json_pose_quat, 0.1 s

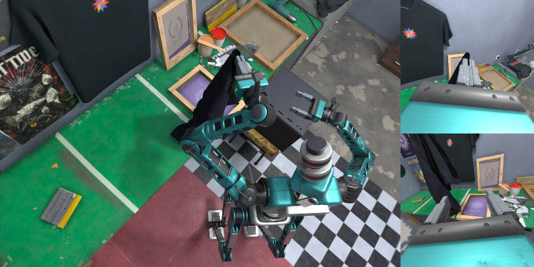R 449 -54 364, 47 88 -3, 88 -47 0, 84. L 409 308 673, 98 20 -7, 20 -98 1, 2. Camera -128 555 1319, 39 -15 -91, -5 -99 14
{"right": {"position": [0.449, -0.054, 0.364], "rotation": [0.358, -0.617, -0.370, -0.595], "gripper": 0.084}, "left": {"position": [0.409, 0.308, 0.673], "rotation": [0.067, -0.727, -0.076, -0.679], "gripper": 0.002}}

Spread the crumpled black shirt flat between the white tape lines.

{"right": {"position": [0.448, -0.054, 0.364]}, "left": {"position": [0.402, 0.294, 0.711], "rotation": [0.062, -0.706, -0.063, -0.703], "gripper": 0.001}}
